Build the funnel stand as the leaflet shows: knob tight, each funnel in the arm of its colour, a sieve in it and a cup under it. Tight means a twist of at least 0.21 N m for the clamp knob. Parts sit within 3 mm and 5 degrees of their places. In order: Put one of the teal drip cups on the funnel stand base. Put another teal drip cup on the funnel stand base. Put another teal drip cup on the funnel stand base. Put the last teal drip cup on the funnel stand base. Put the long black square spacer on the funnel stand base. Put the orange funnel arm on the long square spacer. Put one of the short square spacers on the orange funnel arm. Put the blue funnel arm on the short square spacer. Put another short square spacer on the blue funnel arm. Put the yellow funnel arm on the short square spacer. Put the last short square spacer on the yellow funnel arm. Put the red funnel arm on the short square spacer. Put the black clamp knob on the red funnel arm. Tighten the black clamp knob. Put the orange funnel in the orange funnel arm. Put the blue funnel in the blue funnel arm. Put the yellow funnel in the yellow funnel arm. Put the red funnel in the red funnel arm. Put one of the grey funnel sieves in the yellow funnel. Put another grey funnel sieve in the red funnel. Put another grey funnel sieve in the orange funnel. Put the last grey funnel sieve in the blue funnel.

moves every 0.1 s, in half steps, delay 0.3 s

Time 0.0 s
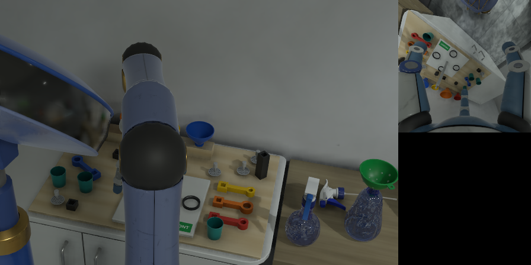C538 R487708487500600500400500505142t500418647i571541647m429541647e497634408

hold
R500494500
R500482500e500482500
R500464500e500464500
R500450500e500454500
R500446500e500456498
R500452500e500456498
R500456500e500456500
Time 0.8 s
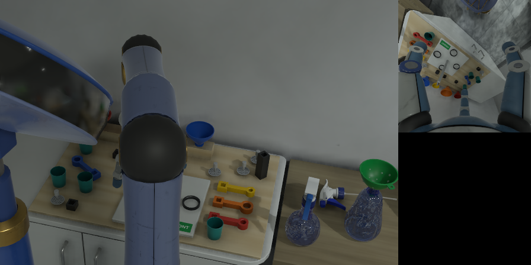C538 R487701487500600500400500505142t500418647i571541647m429541647e497628408

R500456500e500456500
R500462500e500456500
R502476500e500464502
hold
R500500500
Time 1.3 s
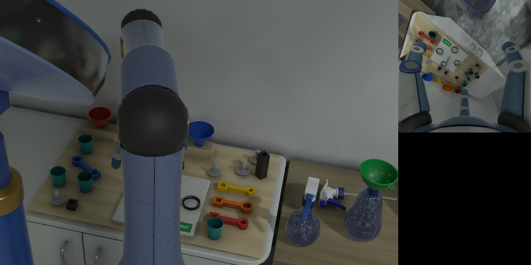C538 R487689487500600500400500505142t500418647i571541647m429541647e497616408

hold
hold
hold
B502502499
B508508496
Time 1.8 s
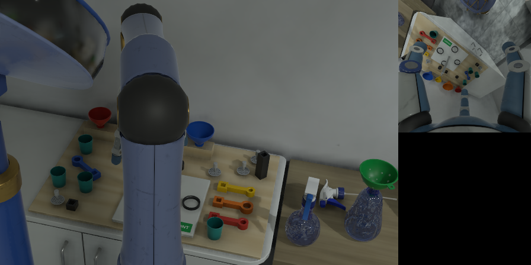C538 R487689487500600500400500505142t500418647i571541647m429541647e497614408

B517516491
B525524486
B533531481
B539537478
B543541476
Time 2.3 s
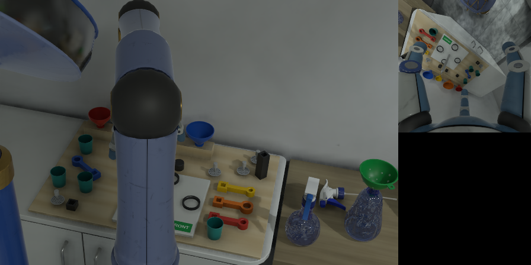C538 R484688492500600500400500506142t500418647i571541647m429541647e495614411

B545543475
B545542475
B544541476
B539537478
B533531482
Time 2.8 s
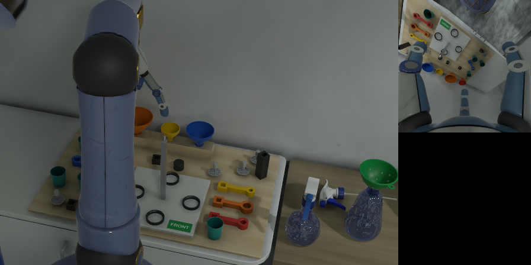C538 R474688518500600500401500516142t500418647i571541647m429541647e477614438

B526524486
B517517491
B508508495
hold
hold
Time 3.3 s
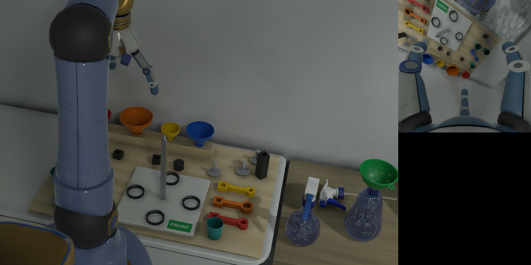C538 R470689535500600500402500521142t500418647i571541647m429541647e468614454

hold
hold
hold
hold
hold
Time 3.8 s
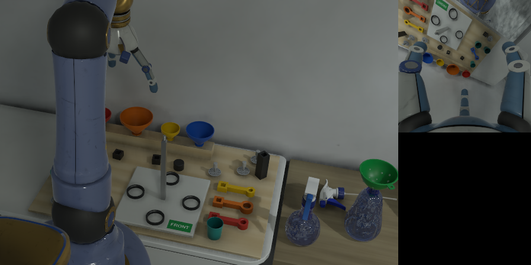C538 R469689537500600500402500522142t500418647i571541647m429541647e466614456

R486502503t500502500i498499500m502499500
R470510509t500508500i493496500m507496500
R449536514t500512500i490494500m510494500
R437562518t500511500i491495500m509495500
R427584519t500508500i491495500m509495500
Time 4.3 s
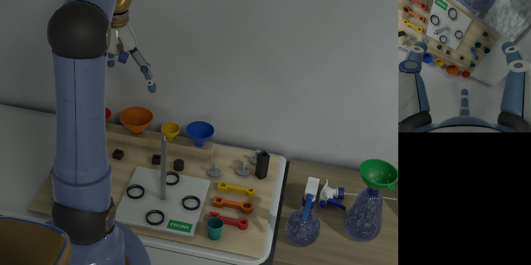C538 R468689537500600500402500522142t500420647i569540647m431540647e466614456

R425596519t500506500i491495500m509495500
R427604519t500505500i491495500m509495500
R429606519t500506500i491495500m509495500
R431610517t500507500i491495500m509495500
R435610518t500507500i491494500m509494500
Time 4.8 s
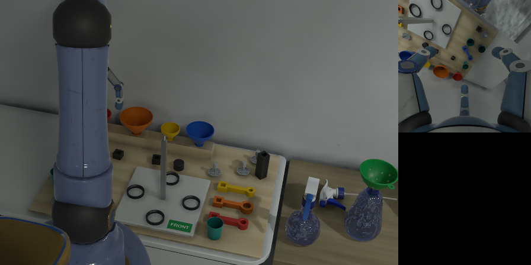C538 R449711542500600499402500522107t500436647i552530647m447530647e465617470

R439612516t500508500i490494500m510494500
R443614514t500508500i490494500m510494500
R454608510502502500500t500508500i489494500m511494500
R464598509t500508500i491495500m509495500
R476576507t500511499i495497499m505497499
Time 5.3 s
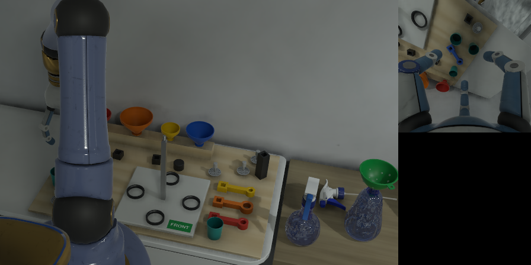C538 R432740547500600499402501522078t500448647i538522647m462522647e460628490

R486552503t500512499i497498499m503498499
R496526502t500502500i495497499m505497499
R500510500t500509498i485491495m515491495
Rt500504500i500500501m500500501
Rt500509498i494497498m506497498
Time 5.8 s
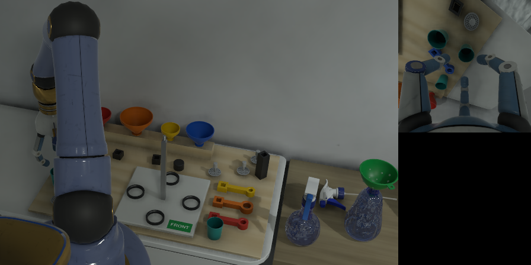C538 R427757549501600499403501523055t500462646i530517646m470517646e455636500

R500500500t500500501i507504502m493504502
R500508498t500499501
R500518494
R498528492502500502500
R498534492
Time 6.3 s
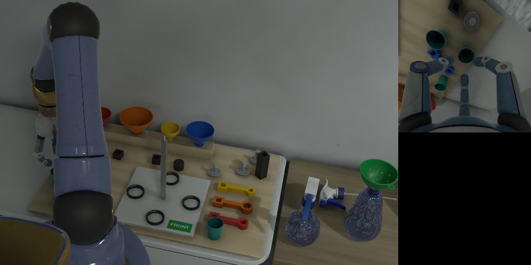C538 R427758549500600500403500523043t500468646i525514645m475514645e455636500

R498538494
R500536498
R500528500
R500520500
hold
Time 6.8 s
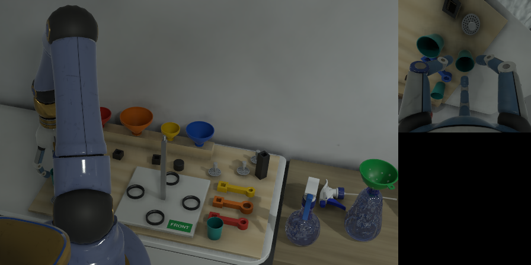C538 R426767547500600500403500523050t500466647i528516646m472516646e453641504

hold
hold
Rt500503500i498499500m502499500
R500500500t500508500i493496500m507496500
Rt500512500i490494500m510494500
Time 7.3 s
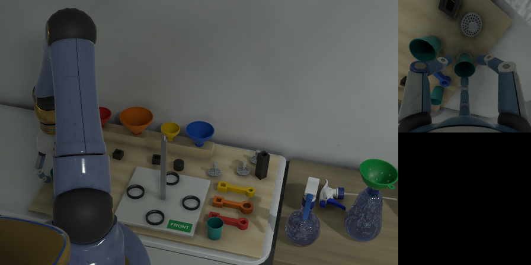C538 R426770547500600501403499523050t500466647i528516646m472516646e452642505

Rt500503500i498499500m502499500
Rt500504499i495497498m505497498
Rt500507496i490494495m510494495
R500496500t500511496i486492494m513492494
R502478498t500510496i487493495
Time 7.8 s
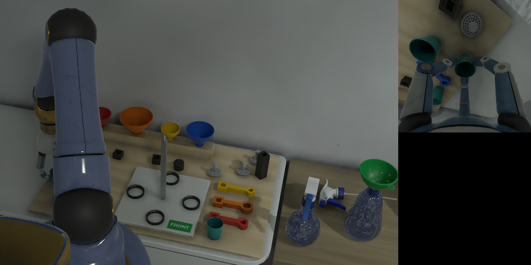C538 R426770547500600501403499523037t500474647i523513647m477513647e452642505

R510456498500502500500i488493495m512493495
R534434495500510500500
R562424490500516500500
R597440484500522500500
R621464481498526500500
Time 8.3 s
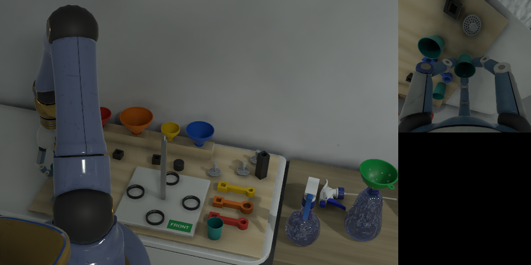C538 R428764547500600501403499524034t500475646i521513646m478512646e454639503

R633492479498528500500
R633512479498528500500
R623526479498524498500
R611532482498518498500
R583530487500510498500
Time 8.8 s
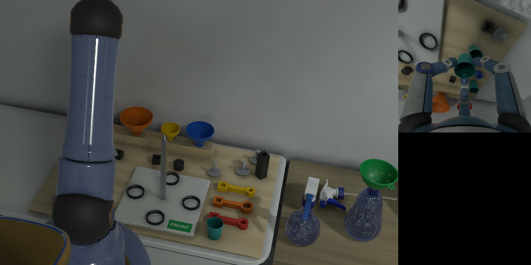C538 R459754542499600501411499547034t500475646i521513646m478512646e470628491

R554524490
R524514495
hold
R500500500
hold
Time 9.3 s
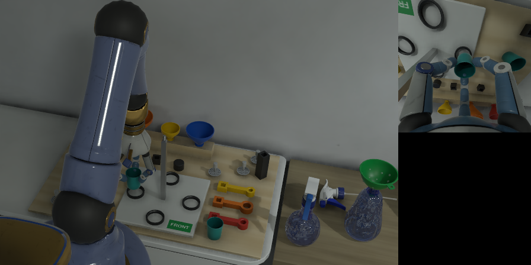C538 R477761538500600501416499554034t500475646i521513646m478512646e478630492

R502500500
R502512500
R502524500500502498500
R500528500
R498524500500500498500
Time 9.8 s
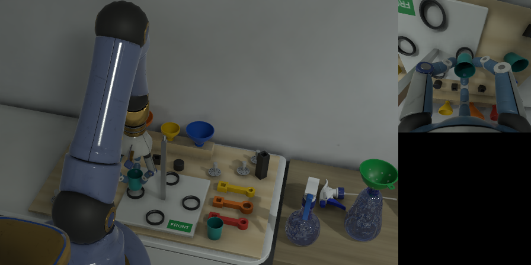C538 R478761538500600501416500554034t500475646i521513646m478512646e478631493

R500514500
hold
hold
hold
R500500500t500505498i494496498m506497498
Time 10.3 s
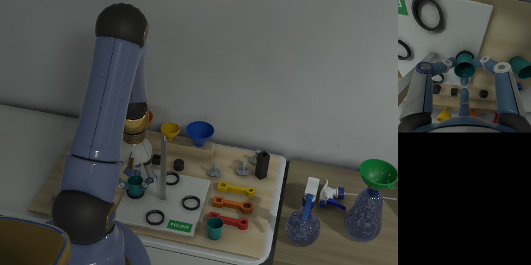C538 R478767538501600501416501554034t500475646i521513646m478512646e478634497

Rt500501500i499500500m501500500
Rt500499500i501500500m499500500
Rt500498500i501501500m499501500
R500498500t500498500i502501500m498501500
R500494500t500498500i502501500m498501500
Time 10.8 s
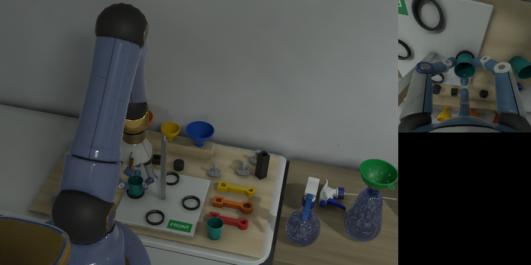C538 R478767538502600501416501554036t500474646i522513646m477513646e478634497

R500484500t500495500i505503500m496503500
R496472504t500495500m496503500
R481466521500496500500i504502500
R462468543500492500500
R442476564500486502500t500499500
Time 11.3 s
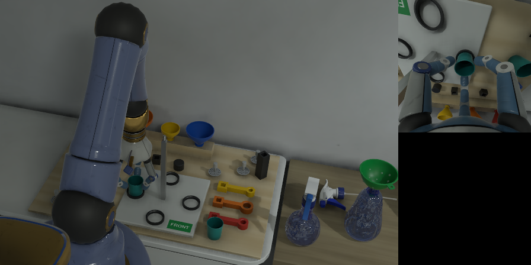C538 R478764538502600501416501554047t500468646i527516646m473516646e477632495

R427484579500480502500
R419490589500476502500
R416496591500474500500
R416502591500474500500
R419506589500476500500
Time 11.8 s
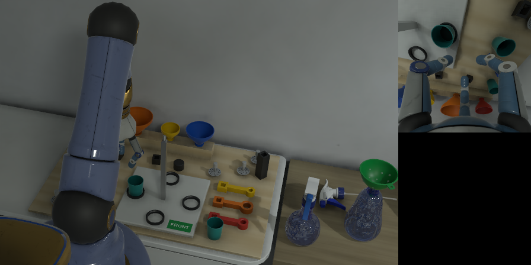C538 R463758555501600500409500542051t500467646i529517646m471517646e472636500

R425510583502480502500
R435514572502484502500
R454516552
R469516535502496500500
R485510517
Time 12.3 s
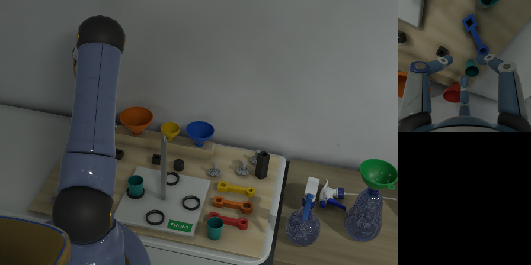C538 R443760577500600499403500523051t500466646i529517646m471517646e464652514

R496504506
hold
hold
R500508500
R500518498
